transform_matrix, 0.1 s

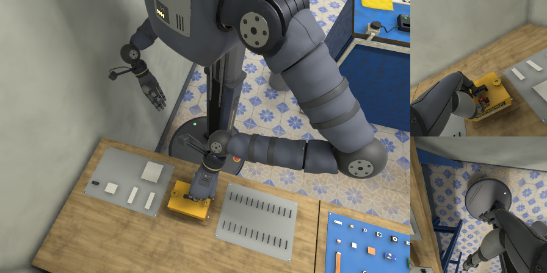R 174 -112 71, 9 92 -37, -8 -36 -93, 96, tips 15 -12 123, 21 106 124, 4 106 125, -13 107 122, -28 104 102. L 337 250 111, 9 -19 -98, -90 -44 0, 3, tips 15 -33 124, 16 -59 125, 7 -44 74, -10 -40 66, -22 -38 59. Base. Camera 424 392 847, -31 -30 -90, -68 73 -1
right matrix: 0.992 -0.084 0.092 0.174 -0.116 -0.363 0.925 -0.112 -0.044 -0.928 -0.370 0.071; gripper: 0.096; thumb: 0.015 -0.012 0.123; index: 0.021 0.106 0.124; middle: 0.004 0.106 0.125; ring: -0.013 0.107 0.122; little: -0.028 0.104 0.102
left matrix: 0.427 -0.899 0.095 0.337 -0.879 -0.438 -0.190 0.250 0.212 -0.002 -0.977 0.111; gripper: 0.003; thumb: 0.015 -0.033 0.124; index: 0.016 -0.059 0.125; middle: 0.007 -0.044 0.074; ring: -0.010 -0.040 0.066; little: -0.022 -0.038 0.059
base: 0.000 0.000 0.000

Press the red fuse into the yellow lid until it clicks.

right matrix: 0.992 -0.084 0.092 0.175 -0.116 -0.363 0.925 -0.112 -0.045 -0.928 -0.370 0.071
left matrix: 0.427 -0.899 0.094 0.338 -0.879 -0.438 -0.190 0.250 0.212 -0.002 -0.977 0.111; thumb: 0.015 -0.035 0.124; index: 0.015 -0.059 0.126; little: -0.021 -0.038 0.059
